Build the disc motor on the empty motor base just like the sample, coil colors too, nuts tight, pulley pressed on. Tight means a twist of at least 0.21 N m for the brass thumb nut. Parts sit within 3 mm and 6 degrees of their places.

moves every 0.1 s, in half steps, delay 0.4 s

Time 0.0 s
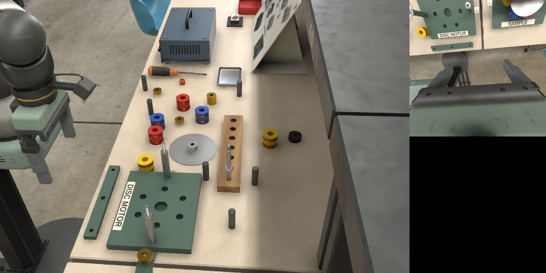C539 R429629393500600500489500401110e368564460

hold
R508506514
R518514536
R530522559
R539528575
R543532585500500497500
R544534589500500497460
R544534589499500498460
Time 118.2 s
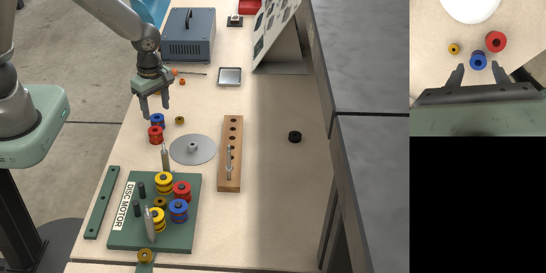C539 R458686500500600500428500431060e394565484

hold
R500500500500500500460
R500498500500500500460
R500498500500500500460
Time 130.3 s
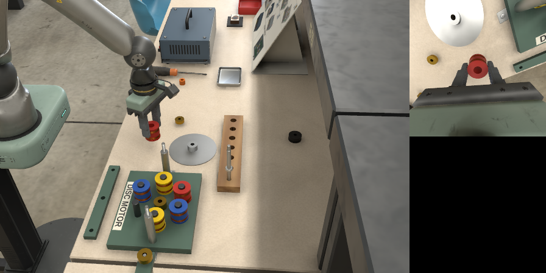C539 R457681473500600500451500413041e387564474

R493478401500516500500
R493478401500516500500
R495482400500514500500e496516461
R494488403500512500500e498520457
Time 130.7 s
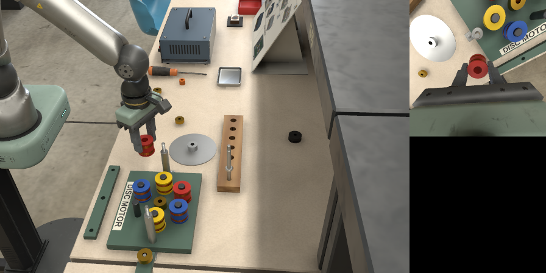C539 R455675451500600500442500419041e383564469

R493502411499510498500e504522460
R494516430497508500500e509522464
R498526457498506501500
R500526480
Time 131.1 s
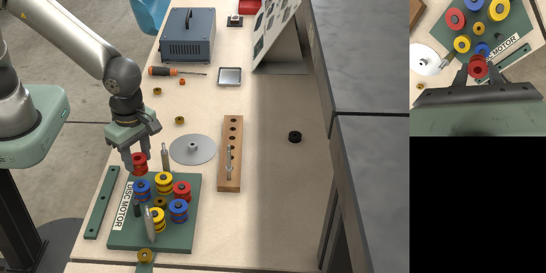C539 R454671429500600501433500426041e383567461

R501516494
hold
hold
hold
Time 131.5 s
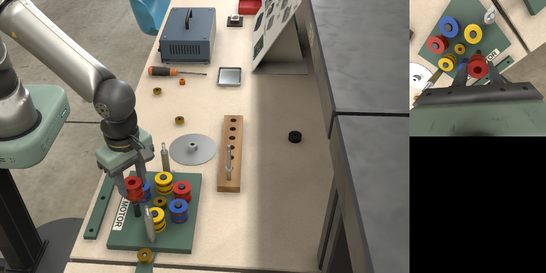C539 R453673414500600500428500430041e384572453

R498500501
R498506501
R500508500
R500510500
R500510500
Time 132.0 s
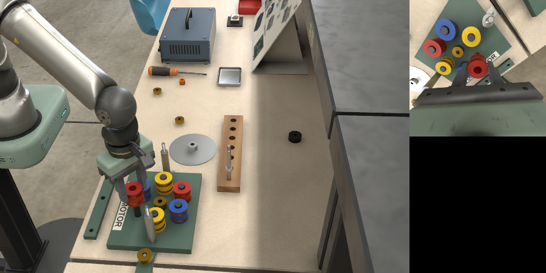C539 R453676413500600500428500431041e385573453

R500510500
R500510500
R500510500
R501510502
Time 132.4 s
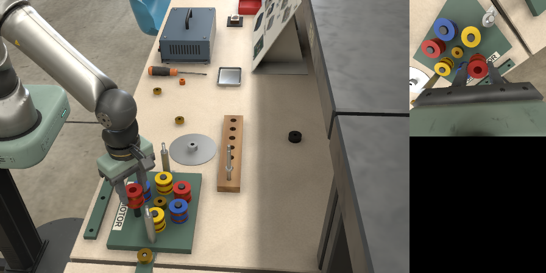C539 R453677413500600500428500431041e385573452

R501510502
R500510500
R500510500
R500508500
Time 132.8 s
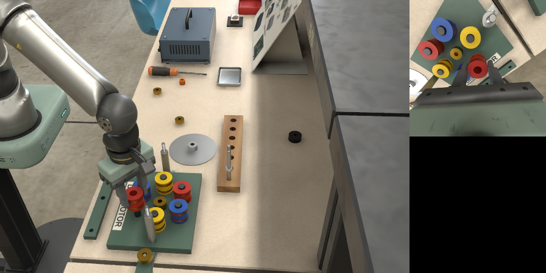C539 R453680413500600500428500431041e386574451

R500508500
R500510500
R500510500
R500510500
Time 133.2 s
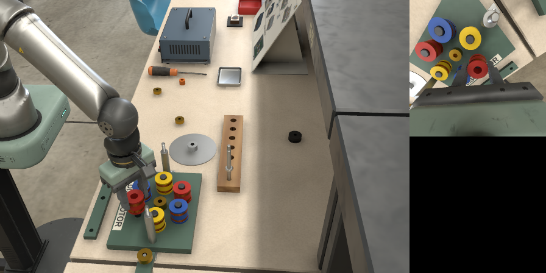C539 R453682413500600500428500431041e387575451

R500510500
R500510500
R499510498
R499510498
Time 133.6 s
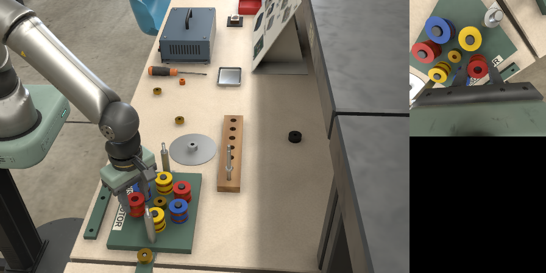C539 R453685413500600500428500431041e387576450

R500508500
R500506500
hold
hold
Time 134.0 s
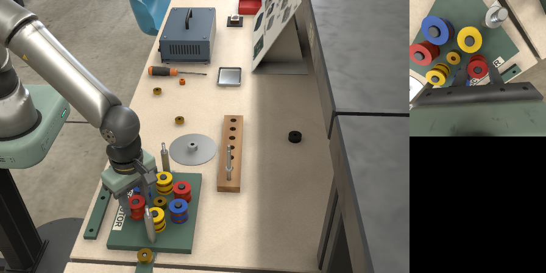C539 R453687413500600500428500430041e388577449

R500500500
hold
hold
hold
R500500500500500500510
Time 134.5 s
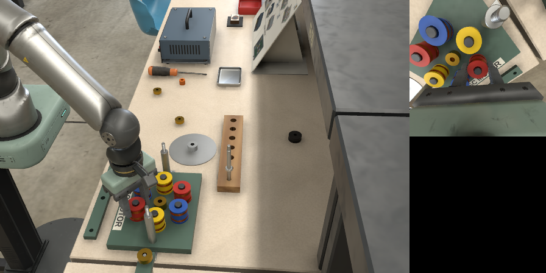C539 R453688413500600500428500431041e389577449

R500500500500500500508
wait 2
R500494500
R500478500
R505462504
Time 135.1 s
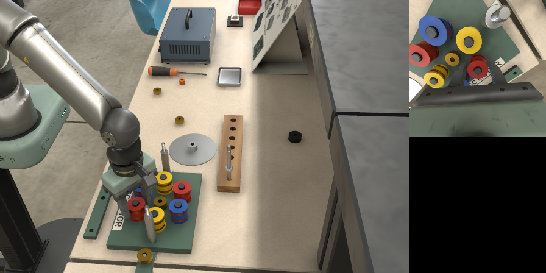C539 R453688413500600500428500430049e389577449

R517454510500498500500
R537454518500496500500
R563456529500494500500
R581460538500494500500
R586464541500492500500
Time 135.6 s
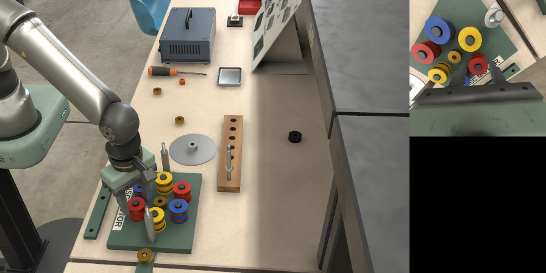C539 R453684413500600500428500431049e387575450

R586464541500490500479
R586466541500492500500
R586466541500492500500
R585466540500490500500e551536505
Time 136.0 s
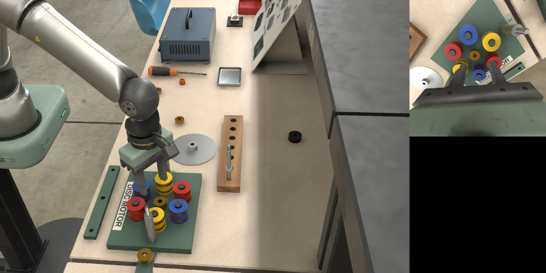C539 R466674419500600500431500428049e392576454

R585466540500492500500
R582470539502494499500
R572480535499494498500
R551498523499496498500
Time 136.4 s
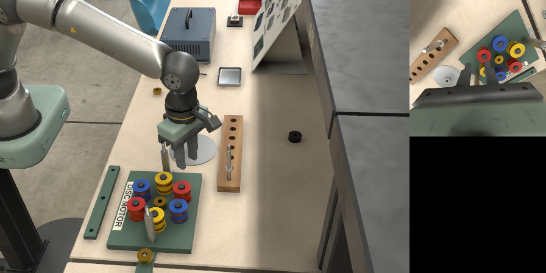C539 R485666428500600500436500423028e403581457

R529510513
R511508505500498500500
hold
R500500500
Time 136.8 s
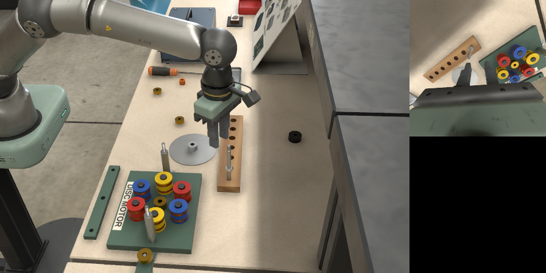C539 R503659437500600500440500420028e416591459

hold
R500508500
R502524499
R502540499
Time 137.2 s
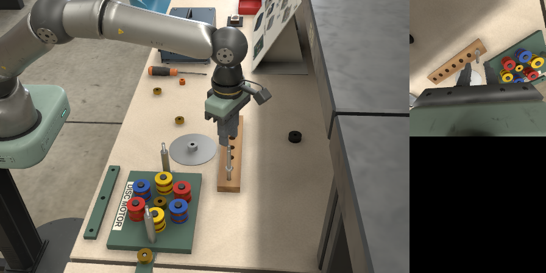C539 R506661438500600500441500419028e419594460

R502554499
R500554500
R500540500
R500524500
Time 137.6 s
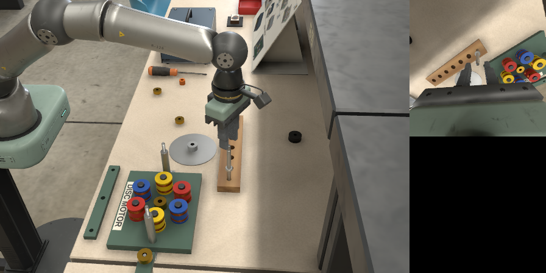C539 R507664438500600500441500419028e419594460

R500510500
hold
hold
R500500500500500500472
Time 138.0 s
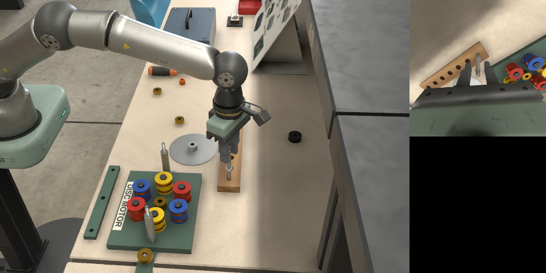C539 R507674438500600500441500419028e421597459

hold
hold
hold
hold
hold
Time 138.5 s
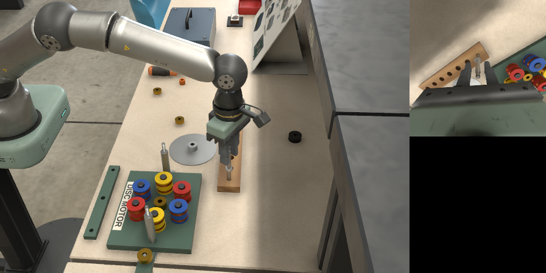C539 R507675438500600500441500419026e421597459

R500484500
R500466500
R499456498
R493454497
R476448490
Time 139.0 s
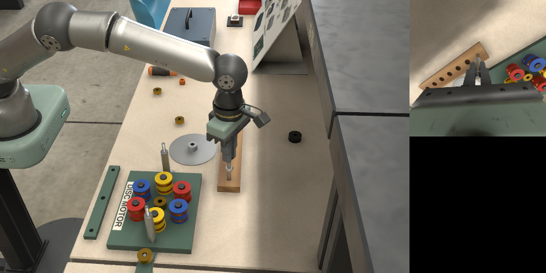C539 R507675438500600500441500419009e421597459

R454442481499500498500
R433450469e436442487
R420460464499500498500e426442486
R413470461
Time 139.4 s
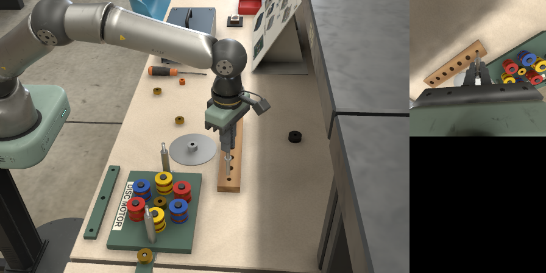C539 R506665438500600500441500419009e419595460

R410478464499500498500
R410488461
R412500460499500498500
R429516470
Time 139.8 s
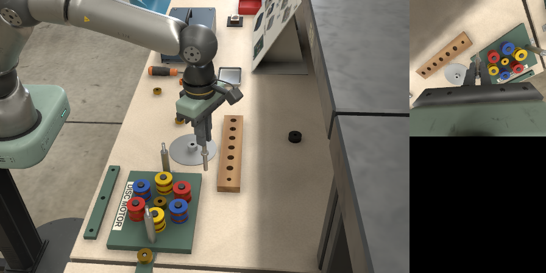C539 R490655431502600499441500419009e406582458

R448526479
R470532485
R484530492
R492530496
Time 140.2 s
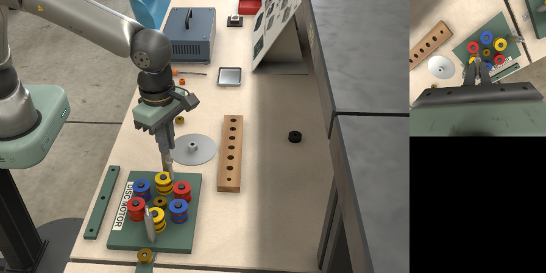C539 R471654422503600498441500419009e391572459

R496528498
R497518500
hold
hold
